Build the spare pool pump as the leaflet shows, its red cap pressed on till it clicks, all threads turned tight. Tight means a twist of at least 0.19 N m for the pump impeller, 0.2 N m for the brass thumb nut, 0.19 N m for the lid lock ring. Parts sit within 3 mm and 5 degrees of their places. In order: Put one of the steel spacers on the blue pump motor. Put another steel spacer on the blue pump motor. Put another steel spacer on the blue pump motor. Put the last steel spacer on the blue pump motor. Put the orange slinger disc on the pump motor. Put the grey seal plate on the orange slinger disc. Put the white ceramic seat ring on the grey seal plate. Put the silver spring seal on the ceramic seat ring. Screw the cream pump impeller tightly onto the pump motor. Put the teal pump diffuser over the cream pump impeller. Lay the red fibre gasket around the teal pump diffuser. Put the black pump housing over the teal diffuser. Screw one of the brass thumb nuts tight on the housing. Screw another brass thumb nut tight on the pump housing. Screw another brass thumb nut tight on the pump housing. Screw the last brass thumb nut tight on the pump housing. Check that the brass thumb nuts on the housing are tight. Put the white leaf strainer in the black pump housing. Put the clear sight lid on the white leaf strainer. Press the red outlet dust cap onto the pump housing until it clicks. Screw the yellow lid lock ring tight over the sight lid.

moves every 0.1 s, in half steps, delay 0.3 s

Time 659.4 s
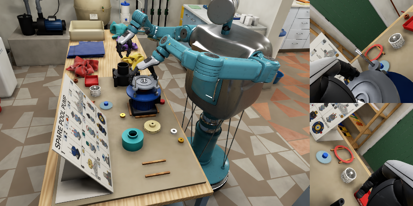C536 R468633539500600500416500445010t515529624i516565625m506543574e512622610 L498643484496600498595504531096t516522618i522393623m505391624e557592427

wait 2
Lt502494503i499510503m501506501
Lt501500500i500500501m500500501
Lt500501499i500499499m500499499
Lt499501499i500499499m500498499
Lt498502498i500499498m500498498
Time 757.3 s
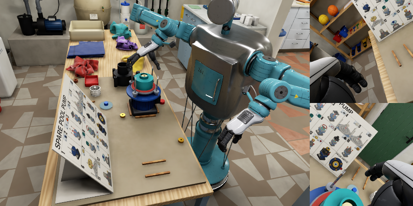C536 R498623481500600493403498477096t515474615i521619617m504620617e488579555 L575633376500600500584500555047t515484625i524422626m507422625e668599392

Rt501505504i501495504m500496503
Rt502509506i502490507m501492506
Rt503511506i502490506m502489507
Rt500509504i501492504m502490505
Rt498506502
hold
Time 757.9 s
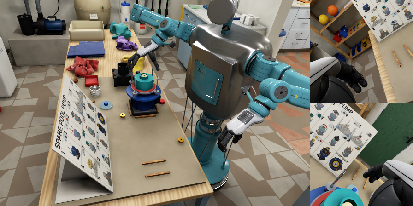C536 R498623481500600493403498477096t517482621i523610622m505612623e488579555 L575633376500600500584500555047t515484625i524422626m507422625e668599392

hold
R506488505504500501500t500507501i500497501m500497500
R512476511508500500500t500512501i500492501m500491500e511468497
R513472512508500500500t500516501i500489501m500487500e516454504
R510476512508500500500t500514500i501487500m500487500e517456505
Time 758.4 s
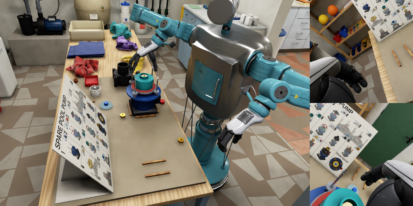C536 R498623482500600494403498477096t515489623i523606624m506606625e488579555 L575633376500600500584500555047t515484625i524422626m507422625e668599392

R506486508t500513500i501489500m500487500e511474502
Rt500507500i500488500m500488500
Rt500505500i500499500m500499500
Rt500508500i500498500m500499500
Rt500502500i500496500m500496500
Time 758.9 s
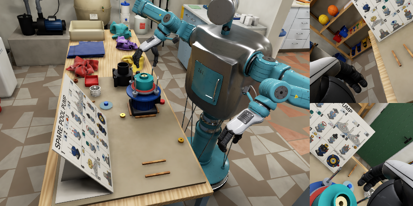C536 R501618485500600500403500477063t515510624i524588625m506588625e491570555 L575633376500600500584500555047t515484625i524422626m507422625e668599392

Rt500501500i500498500m500497500
R499502499t500498500i500499500
R496516496t501500500i500499500m500499500
R493532490t500505500i500497500m500497500
R491544489500498500500t500499500i500498500m500498500
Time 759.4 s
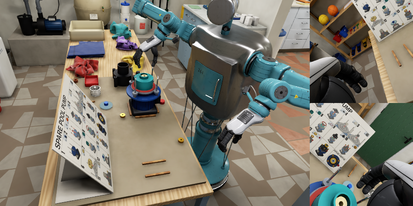C536 R501618484500600500403500477053t515514624i524584625m506583625e491570555 L575633376500600500584500555047t515484625i524422626m507422625e668599392

R490546491i500498500
R494542495
R497532497
R499520499
hold
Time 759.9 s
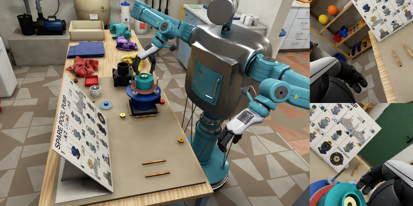C536 R499628482500600500403500476052t515514624i524581625m506581625e489576553 L575633376500600500584500555047t515484625i524422626m507422625e668599392

hold
Rt500503500i500497500m500497500
Rt500505500i500495500m500495500
Ri500495500
Rt500504500i500495500m500495500
Rt500504500i500495500m500495500
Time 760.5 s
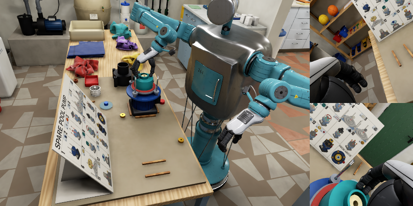C536 R499631482500600500403500476049t515515624i524579625m506579625e488577552 L575633376500600500584500555047t515484625i524422626m507422625e668599392

Ri500495500
Rt500499500i500494500m500501500
Rt500501500i500499500m500499500
Rt500507499i500497499m500497499
Rt501514498i499495499m500494499
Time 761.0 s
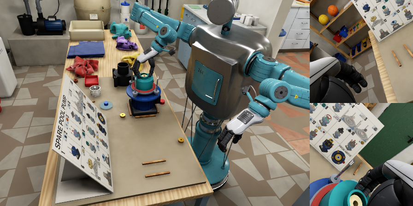C536 R499631482500600500403500476039t515519624i524573626m506573625e488577552 L575633376500600500584500555047t515484625i524422626m507422625e668599392

Rt501515497m500494498
R500500500i499493499m500493499
Rm500493498
Rt501514497i499492498m500492498
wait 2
R503500500t501515497
R506498497
R504500498
hold
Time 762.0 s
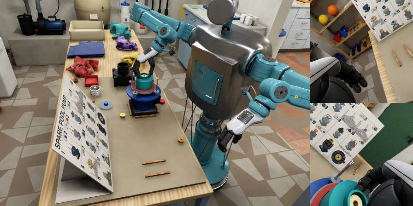C536 R499631482500600500403500476036t515520624i524571625m507572625e488577552 L575633376500600500584500555047t515484625i524422626m507422625e668599392

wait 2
Rt501508499i500496499m500496499
Rt500499500i500499500m500499500
Ri500501500m500501500
Rt500499500i500502500m500502500
Rt500498500i500502500m500503500
Rt500497500i500503500m500503500
Rt500497500i500503500m500503500
Rt500499500
Rm500502500
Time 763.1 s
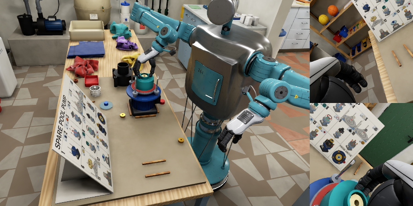C536 R499631482500600500403500476042t515517624i524574625m507575625e488577552 L575633376500600500584500555047t515484625i524422626m507422625e668599392

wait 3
R490478505t500495500i500506500m500507500
R475460515500498500500t500490500i500512500m500514500e506482535
R442468536500494500500t500485500i499516500m500516500e504494572
R413488556500492500500t500485500i499515500m500513500
R400500571500490500500
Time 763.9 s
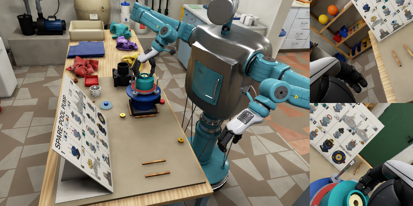C536 R499629482500600500403500476048t515515624i524578625m507579625e488576553 L575633376500600500584500555047t515484625i524422626m507422625e668599392

R400504576500488500500
R410506586500488500500
R423508598500490500500
R442514610500490500500
R461522616500490500500
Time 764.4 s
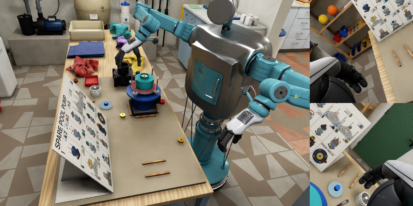C536 R477625497500600500405500468085t515497624i523597626m507597625e490582578 L575633376500600500584500555047t515484625i524422626m507422625e668599392

R481530618501490501500
R496538619501490501500
R505540616500490500500
R510540610500490500500e595548568
R511532586500492500500e578542548
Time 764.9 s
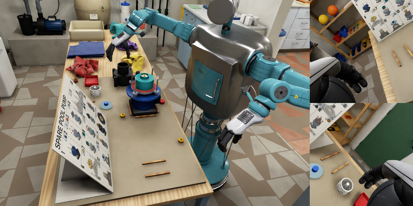C536 R463631530500600500409500458085t515496624i523597626m507597625e509597612 L575633376500600500584500555047t515484625i524422626m507422625e668599392

R507522558500494500500e553530528 Le499504499
R503510530
hold
hold
hold
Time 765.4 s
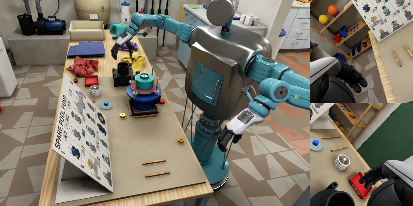C536 R465640552500600500413500451085t515496624i523597626m507597625e527606623 L575633376500600500584500555047t515484625i524422626m507422625e668600392

R498526490
R498550482501502499500
R498558482
R500554489
R501548496
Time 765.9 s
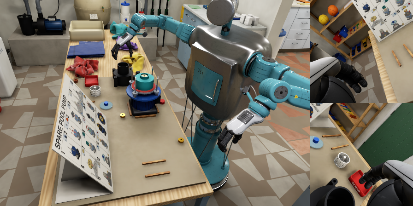C536 R465643552500600500413500451085t515496624i523597626m507597625e526606623 L576633376500600500584500555047t515484625i524422626m507422625e668600392

R501542499
R500524500
R500508500
hold
Rt500503500i500498500m500497500
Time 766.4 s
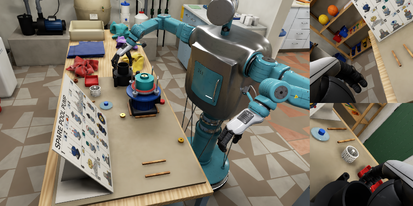C536 R465657550501600501412501452085t515496624i523597626m507597625e525605623 L575633376500600500584500555047t515484625i524422626m507422625e668600392

Rt500505500i500496500m500495500
Rt500505500i500496500
Rt500505500i500496500m500495500
Rt500505500i500496500m500495500
Rt500505500i500496500m500495500
Rt500505500i500496500m500495500
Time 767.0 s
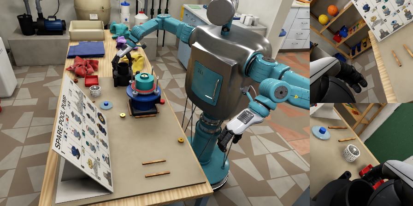C536 R465657550501600500412501452077t515501624i523593626m507593625e525605623 L575633376500600500584500555047t515484625i524422626m507422625e668600392

Rt500505500i501496500m500495500
Rt500499500i501496500m500499500
Rt500499500i501500500
Rt501514500i499495500m500494499
Rt502528497i499489500m500487498
Rt502538493i498482499m499482497
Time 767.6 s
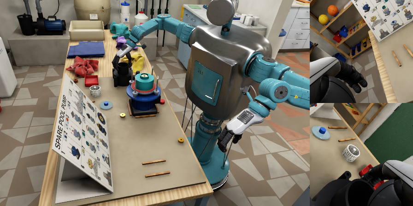C536 R465657550501600500412501452062t515508625i524586626m507586625e525605623 L575633376500600500584500555047t515484625i524422626m507422625e668600392

Rm499482496
Rt502537492i498482498m499480496
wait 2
R500496500
R500490500
R499482499
R499476499
R500476500
R500476500
R500484500
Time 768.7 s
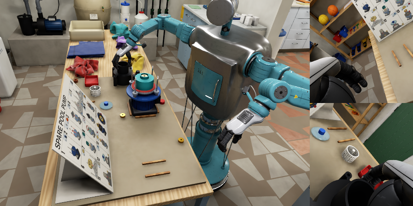C536 R464654550501600500412501452062t515509625i524585626m506586625e525605623 L575633376500600500584500555047t515484625i524422626m507422625e668600392

R501492499
hold
hold
R500476497500498500500
R502450491500494500500
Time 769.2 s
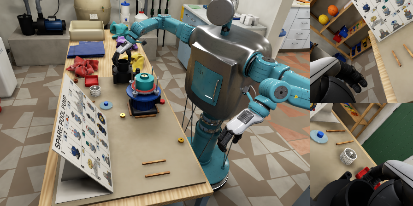C536 R465651550501600500412501452062t515509625i524585626m506586625e525605623 L575633376500600500584500555047t515484625i524422626m507422625e668600392

R506424479500480500500
R510406463501464499500
R509392452501454499500
R511384444500448500500
R513378444499446499500e442458457
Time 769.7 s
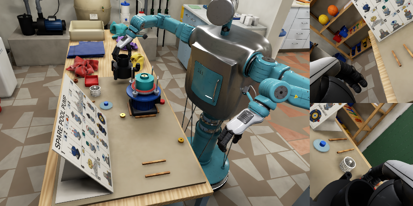C536 R466637545500600501420501440061t515509625i524585626m506586625e522603621 L575633376500600500584500555047t515484625i524422626m507422625e668600392

R515378443499446499500e444448448
R513384441500448500500e445438441
R514394437501448499500e448436433
R518410424501446499500
R520428410500446500500
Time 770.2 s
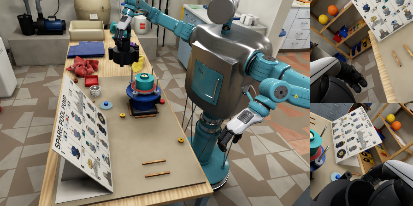C536 R469608532500600500454500411061t515509625i524585626m506586625e510594612 L575633376500600500584500555047t515484625i524422626m507422625e668598392

R525460393499448499500
R531488381499450499500
R531508378500450500500e466474401
R528516381500450500500
R527520394500454500500
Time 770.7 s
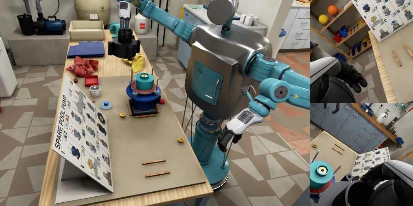C536 R475591504501600501507501400061t515509625i524585625m505586625e494578585 L575633376500600500584500555047t515484625i524422626m507422625e668599392

R523520407499460501500t501536492m501480496
R518514430499470501500
R514508453500480500500
R506504476500490500500
hold
